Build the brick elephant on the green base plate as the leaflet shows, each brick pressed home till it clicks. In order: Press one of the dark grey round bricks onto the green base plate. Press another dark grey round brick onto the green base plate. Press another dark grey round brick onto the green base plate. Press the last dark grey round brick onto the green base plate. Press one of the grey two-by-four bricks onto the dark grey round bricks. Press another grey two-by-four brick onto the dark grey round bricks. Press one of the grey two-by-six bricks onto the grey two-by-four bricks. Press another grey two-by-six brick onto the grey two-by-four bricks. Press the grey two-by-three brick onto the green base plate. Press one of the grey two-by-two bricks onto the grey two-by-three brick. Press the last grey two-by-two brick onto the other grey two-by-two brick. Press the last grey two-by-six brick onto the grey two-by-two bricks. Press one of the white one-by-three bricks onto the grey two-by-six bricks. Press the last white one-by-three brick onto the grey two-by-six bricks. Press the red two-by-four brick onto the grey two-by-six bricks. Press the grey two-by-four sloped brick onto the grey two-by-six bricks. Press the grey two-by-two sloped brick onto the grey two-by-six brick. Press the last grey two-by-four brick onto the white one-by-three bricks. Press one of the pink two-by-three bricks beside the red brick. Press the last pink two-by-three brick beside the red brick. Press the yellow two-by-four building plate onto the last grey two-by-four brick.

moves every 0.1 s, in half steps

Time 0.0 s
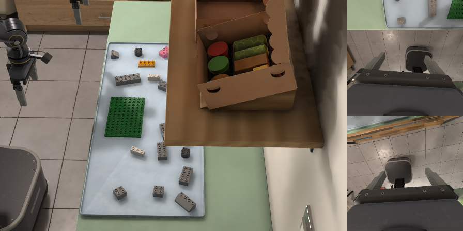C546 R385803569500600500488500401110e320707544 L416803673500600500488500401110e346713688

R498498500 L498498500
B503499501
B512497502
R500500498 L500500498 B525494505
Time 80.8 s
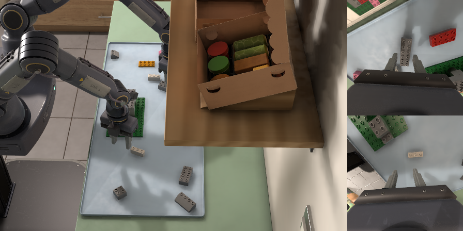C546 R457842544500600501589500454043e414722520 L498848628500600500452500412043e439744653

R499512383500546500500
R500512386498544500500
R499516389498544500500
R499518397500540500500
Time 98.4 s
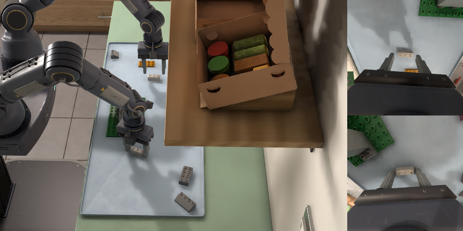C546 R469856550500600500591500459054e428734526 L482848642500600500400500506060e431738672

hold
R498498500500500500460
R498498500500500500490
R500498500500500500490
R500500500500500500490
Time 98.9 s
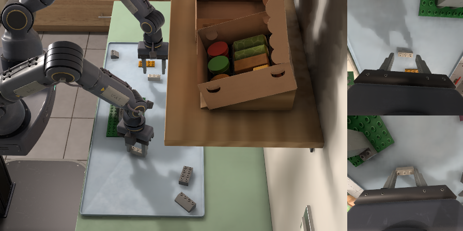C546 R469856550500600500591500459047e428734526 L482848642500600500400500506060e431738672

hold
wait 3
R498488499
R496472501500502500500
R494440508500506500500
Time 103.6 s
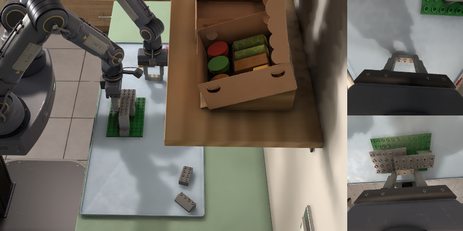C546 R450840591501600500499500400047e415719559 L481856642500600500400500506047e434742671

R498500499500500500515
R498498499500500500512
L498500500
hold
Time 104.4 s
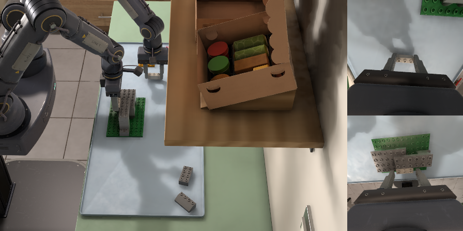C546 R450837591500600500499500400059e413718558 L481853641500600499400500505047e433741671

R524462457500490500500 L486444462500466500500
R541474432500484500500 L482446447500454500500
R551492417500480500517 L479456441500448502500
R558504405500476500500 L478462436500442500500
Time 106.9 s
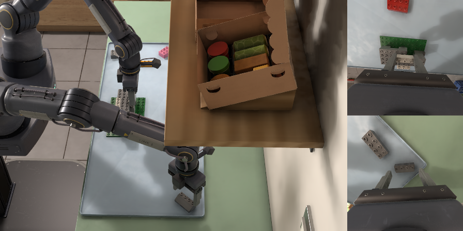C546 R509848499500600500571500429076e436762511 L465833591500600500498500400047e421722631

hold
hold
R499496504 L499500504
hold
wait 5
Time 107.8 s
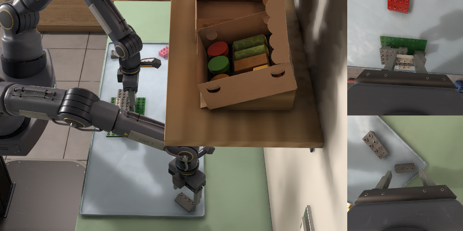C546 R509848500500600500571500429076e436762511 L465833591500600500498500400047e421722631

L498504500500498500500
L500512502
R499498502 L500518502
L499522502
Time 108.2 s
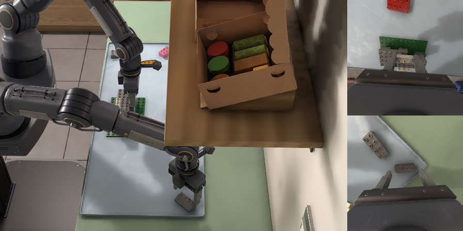C546 R510848500500600500571500429076e436762511 L465835591500600501499501400047e422724630

L496520501
R497498503 L494516501
L494508501
L496504501
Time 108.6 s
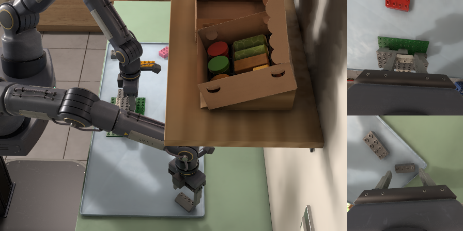C546 R509848500500600500571500429076e436762511 L465838591500600500499500400047e423725629

L499504502
L499504502
L499506502
L498510500
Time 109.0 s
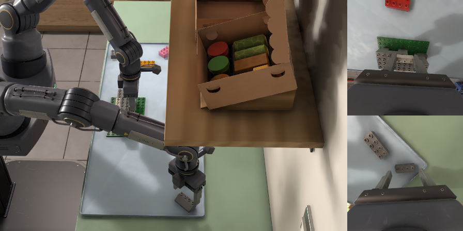C546 R509848500500600500571500429076e436762511 L465839591500600500499500400047e423725629

L498512500
L498514500
L496512501
hold
hold
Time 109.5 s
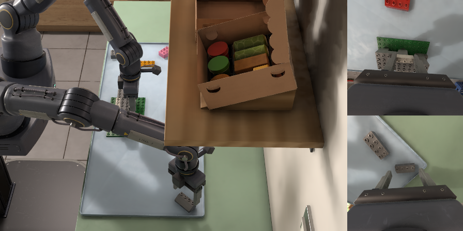C546 R509848500500600500571500429076e436762511 L465840591500600500499500400047e424726628

L499506502
L499500502500498500515
L499498502500498500512
L498498500500500498500
hold
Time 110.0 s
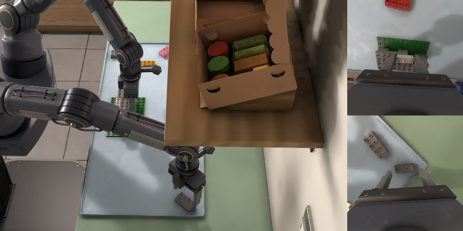C546 R509848500500600500571500429076e436762511 L465840591500600500499500400059e424726629

hold
L499498502
L499496502
L499488502
L500478502
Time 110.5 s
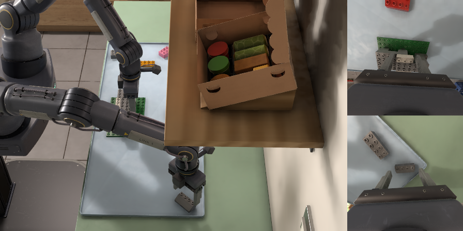C546 R509848500500600500571500429076e436762511 L465839591501600500499500400059e423725629

L516468506
L536468512500502500500
L564488517500504500500
L581514519498506500517
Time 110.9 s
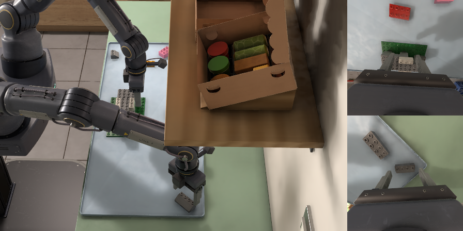C546 R509848500500600500571500429076e436762511 L472834593501600500498500400059e424726631

L590534523500506500500
L588540523500506500500
L583544520500506500500
L575544518
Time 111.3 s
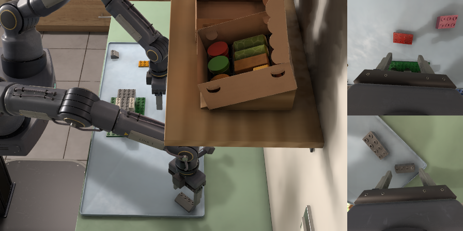C546 R510848500500600500571500429076e436762511 L490842597500600500493500400076e435739632

L553536513500504498500
L531526509
L512512505
hold
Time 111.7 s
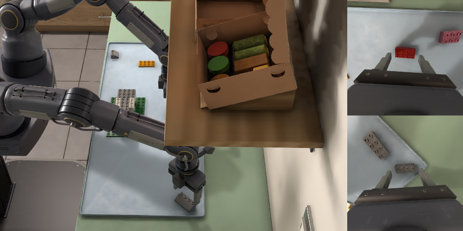C546 R509848500500600500571500429076e436761511 L498848599500600500492500400076e440748631

hold
hold
L498510500
L497520503
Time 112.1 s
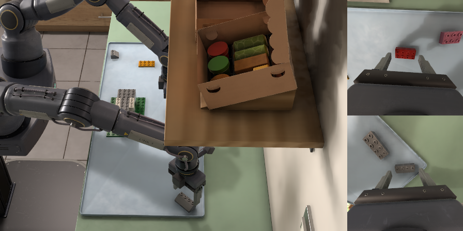C546 R509848500500600500571500429076e436761511 L498850599500600500492500400076e440748631

L497530503
L499528502
L498524500
L498518500
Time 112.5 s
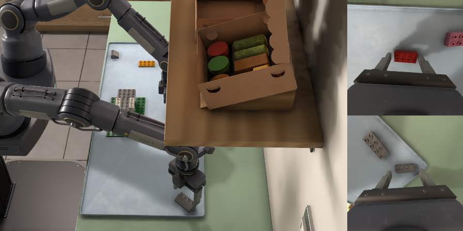C546 R509848500500600500571500429076e436761511 L498855599500600500492500400076e441751630

hold
L499502502
hold
L499498502500500500460
L498498500500500500460
L498498500500500500460
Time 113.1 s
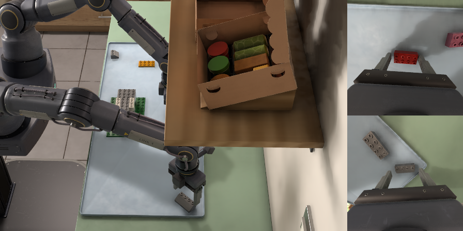C546 R509848500500600500571500429076e436761511 L498856599500600500492500400076e442752630

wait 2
L499498502500500500460
L499498502500500500490
L499498502500500500490
L498500500500500500490
hold
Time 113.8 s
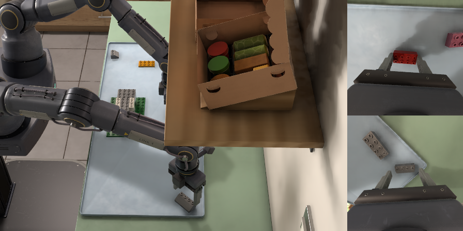C546 R509848500500600500571500429076e436761511 L498856599500600500492500400063e442752630

hold
hold
hold
L497500503
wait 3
L499488502
L496472501500502500500
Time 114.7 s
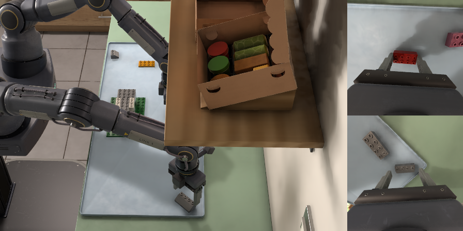C546 R509848500500600500571500429076e436762511 L498856599500600500492500400063e442752630

L482446502500516500500
L466428503500534500500
L452428504500548500500
L443440504500558500500
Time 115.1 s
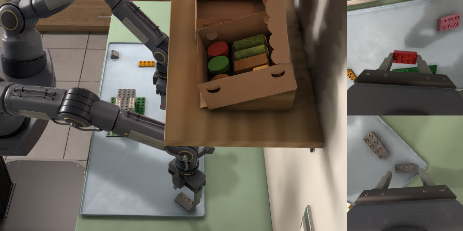C546 R509848500500600500571500429076e436761511 L493843599501600500472500404063e437741634

L440454507500562500500
L442462506500560500500
L441466505500560502500
L441468505500560502500
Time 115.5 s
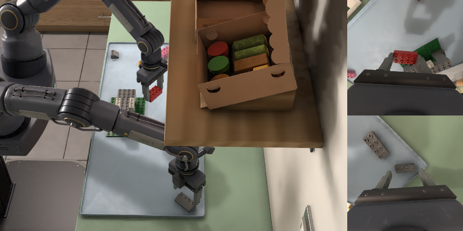C546 R509848500500600500571500429076e436762511 L481835600501600500434500425063e430731640

L441472505500562500500
L440476507500562500500
L439480505500560500500e484480533
L439484505500560500500
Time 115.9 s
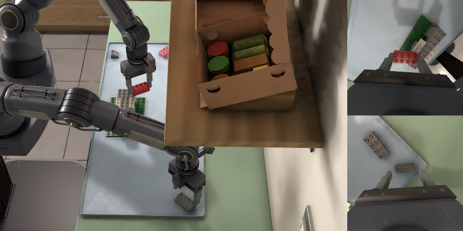C546 R509848500500600500571500429076e436762511 L469830601501600500408501461063e425725647

L441492505500560500500
L445502504500556502500
L460514504500542502500
L476520504500522500500
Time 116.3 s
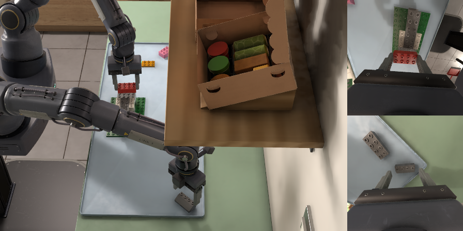C546 R509848500500600500571500429076e436762511 L459830601500600500400500498063e423722651

L490514501498508500500
L496504501
L498498500500500500500
hold
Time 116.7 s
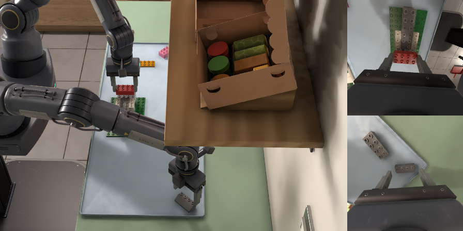C546 R509848500500600500571500429076e436762511 L457832601500600499400500501063e424723651

hold
hold
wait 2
R496510501 L499506502
R496522501 L499514502
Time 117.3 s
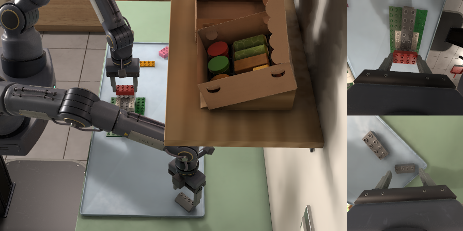C546 R509849500500600500571500429076e436762511 L457833601500600500400500501063e424723651

R496530499 L499520502
R498528500 L498522500
R496524501 L498520499
R496518501500500500460 L499516496
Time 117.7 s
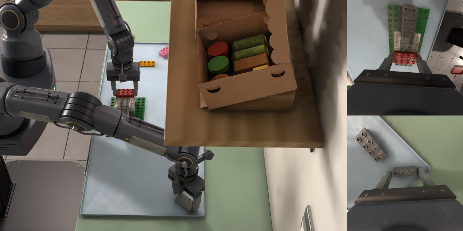C546 R509855500500600500571500429076e437765511 L457838601500600500400500501063e426725650

R498508500500500500460 L500510498
R498502500500500500460
L499502502500500498500
R497498503500500500460 L499504502
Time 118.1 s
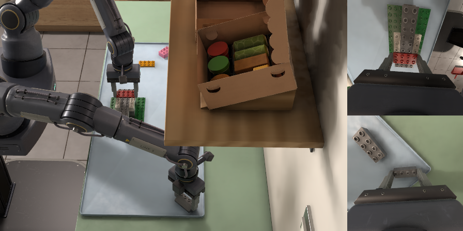C546 R509856500500600500571500429063e437766511 L458839601500600500400500501063e427726649

R499498502500500500490 L498506500
R499498502500500500490 L498510500
R498498500500500500490 L498516500
R498500500 L498522500
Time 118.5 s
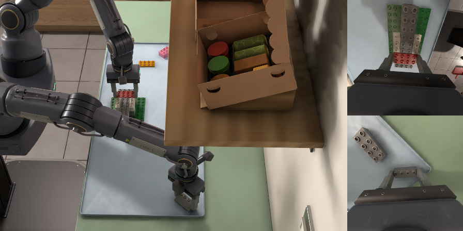C546 R509856500500600500571500429063e438767511 L458839601501600500400501502063e427726648

hold
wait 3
L499508502
L499500502500500500514
L499500502500500500512
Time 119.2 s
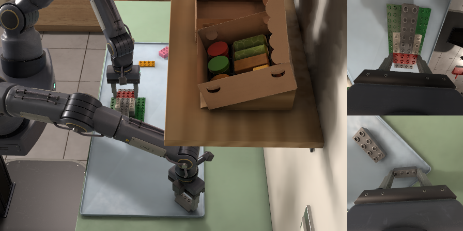C546 R509856500500600500571500429063e438767511 L458840601501600500400501502063e427727648

hold
hold
L498498500
hold
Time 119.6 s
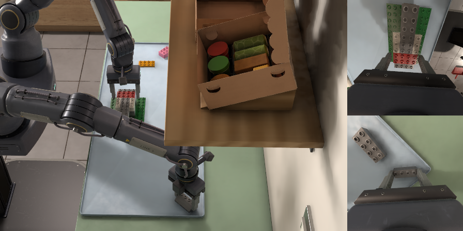C546 R509856500500600500571500429063e438767511 L458840601501600500400501502075e427727648

R496498501 L498496500
R496488501 L498486500
R495474505500502500500 L497476505500498500500
R485456531500516498500 L492466525500486500500
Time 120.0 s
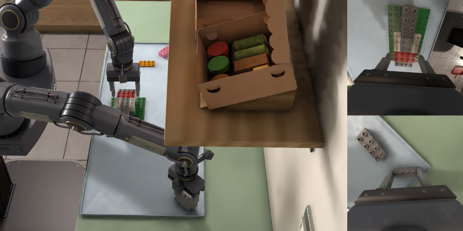C546 R509853500500600500570500428063e437765511 L458837601501600500400501500075e426725649

R473446556500534500500 L486464551500470500500
R461448582500550500500 L482476577498454500500
R456460594500556500500 L479496590498446500469
R453468599500560500500 L479510596500442500500
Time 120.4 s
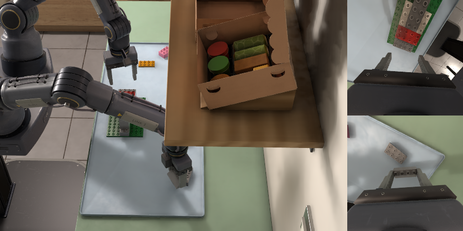C546 R501844517501600500541500409063e433748516 L454834617500600499405500468075e418719657

R453470599500562502500 L477512599500440500500
R453472599500562502500 L477514597500440500500
R451474599500562502500 L477516599500440500500
R451476599500562500500 L477518599500440502500
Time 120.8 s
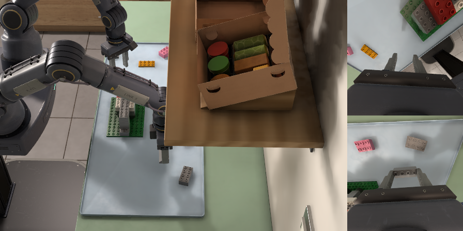C546 R491839537500600500498500400063e429735527 L450837637501600499427500431044e412716664

R452476597500562500500 L477518597500440502500
R455476598500560500500 L477518597500442500500
R452478597502560500500 L479520596502442500500
R453480599502562500500 L477522599502440500500
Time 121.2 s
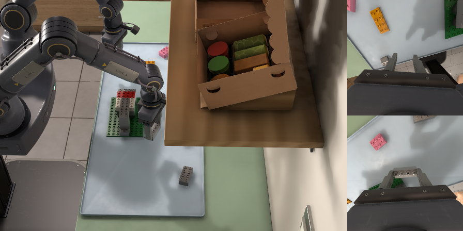C546 R482834557501600500456500410063e424726541 L446841657500600500462500407044e408715670

R454482594500562502500 L478522592500442500500
R455482598500562502500 L478524592500442500500
R452484597500560500500 L481526587500446500500
R452484597500560500500e469484564 L484524566500460500500
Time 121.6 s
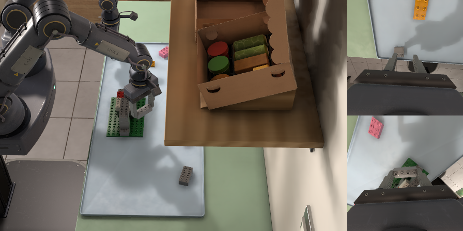C546 R473831577500600500422500437063e418721555 L441847675500600499501499400044e407717676

R452486595502560500500 L489518540502476500500
R452490595502560500500 L494508516502488500500
R454492594500560500500
R454498594500560500500
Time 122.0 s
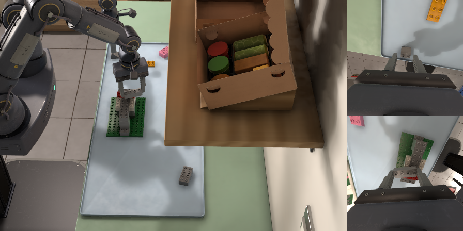C546 R463829597500600500403500475063e411719569 L440848679500600500509500400044e407718678

R458504587500556500500 L500498498
R469512564502542500500
R480516536502524500500
R491512513
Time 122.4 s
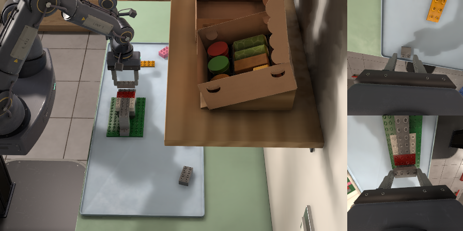C546 R458832608500600500400500500063e406721580 L441848679500600500509500400044e407718678

hold
R498498499500500500500
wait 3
R499500496 L499498496
R499500494
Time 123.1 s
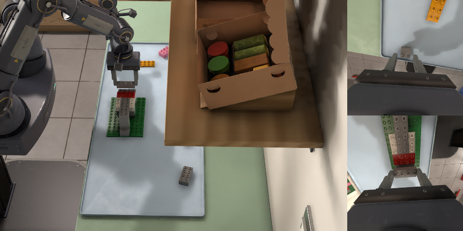C546 R458832609500600500400500501063e406721581 L441848679500600500509500400044e407718678

R499500494
L497498497
hold
hold
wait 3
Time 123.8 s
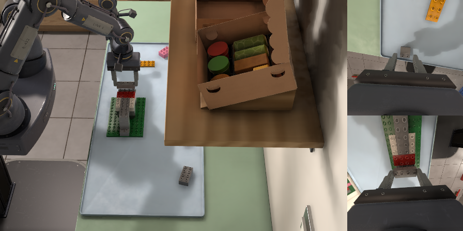C546 R458832608500600500400500501063e406721580 L441848678500600500509500400044e408718678

R498506499500502500500 L498510499
R498514500 L498520499500502500500
R500520500 L498528499
R500522498 L498528499
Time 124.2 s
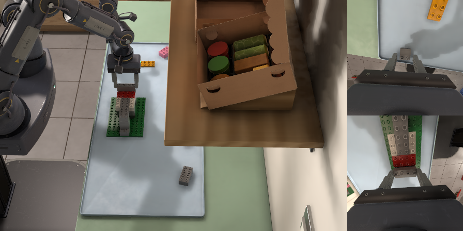C546 R458836609500600500400500502063e407722582 L441853678500600500508500400044e411721678

R499520494 L498524499
R497516495 L498518499500500500460
R497508497 L498508499500500500460
R497504497 L498502499500500500460
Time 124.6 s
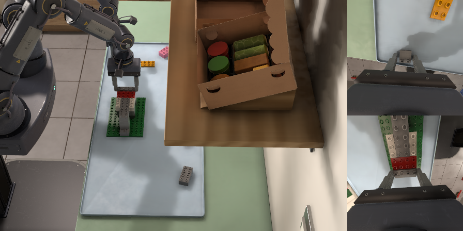C546 R458839608500600500400500502063e409724582 L440856678500600500508500400035e414724679

R500502498
R500504498 L498498499500500500469
R500506498
R498510499
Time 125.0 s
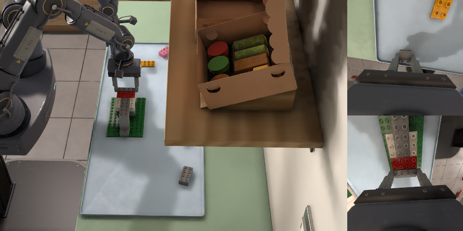C546 R458839608500600500400500502063e409724583 L440856678500600499508499400031e414724679

R498516499
R498522499 L500500498
hold
hold
R497508497
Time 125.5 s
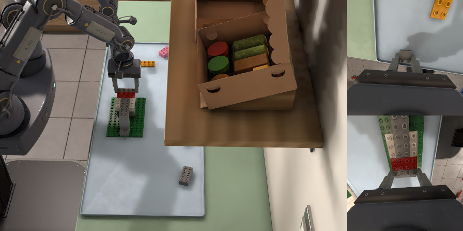C546 R458840608500600500400500502063e410725583 L440856678500600499508499400031e414724679

R497500497500500500514
R497498497500500500512
hold
hold
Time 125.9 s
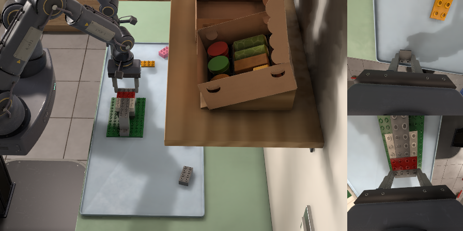C546 R458840608500600500400500502063e409725583 L440856678500600499508499400031e414724679

hold
hold
L498498499
R498488500 L498488499
R501476496 L499474494502502500500
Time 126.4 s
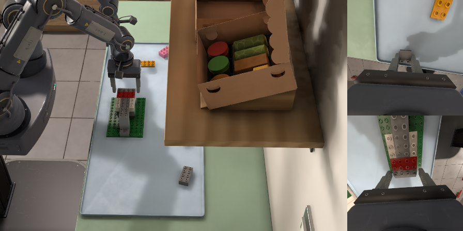C546 R458840608500600500400500502075e409724583 L440856678500600499508499400031e414723679

R513462476500502500500 L504456466500514500500
R525460452500504500500 L508444434500530500500
R542474430502506500500 L514446408500542500500
R550492413500508500469 L515454395500548500500
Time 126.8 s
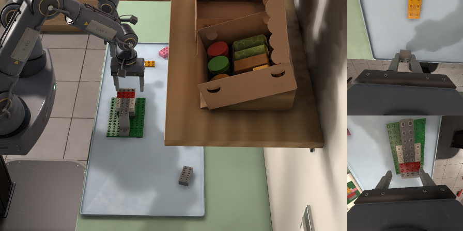C546 R463833600500600500400500504075e409721576 L442846667500600500490500401031e408717673

R558504403500510500500 L516460391500552500500
R556508403500510500500 L517462388500554500500
R556510405500508500500 L517466388500554500500
R556510405500508500500 L517468388500552500500
